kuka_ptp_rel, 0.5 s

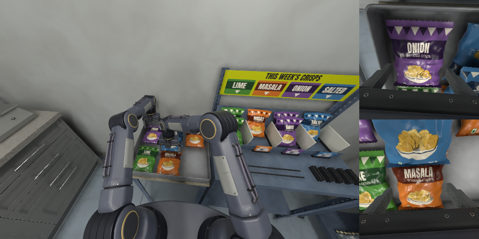R joints -35 66 2 72 -15 62 45, 447 114 868, -15 -1 -99, 3 -100 0, 110. L joints 7 69 3 37 -24 82 -2, 640 274 861, -16 1 -99, -6 -100 0, 110. Torso joints 526. Base. Camera 56 10 1543, 71 7 -70, 10 -99 0

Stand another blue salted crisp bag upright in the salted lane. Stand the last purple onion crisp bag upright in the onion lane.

R: PTP_REL {A1 -0.43, A2 2.06, A3 -4.57, A4 -13.63, A5 -4.64, A6 0.00, A7 -1.50}
L: PTP_REL {A1 0.00, A2 -0.04, A3 0.00, A4 0.05, A5 0.00, A6 -0.02, A7 0.01}
